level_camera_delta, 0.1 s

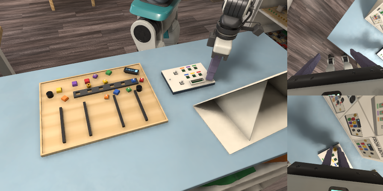R 261 516 552, 0 100 0, -33 0 -94, 21. L 520 318 902, 0 100 0, -41 0 -91, 128. Base. Camera 552, 2 76 65, 100 -3 0

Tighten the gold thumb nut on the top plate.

R500500500500446500500 L500500500 B500500500
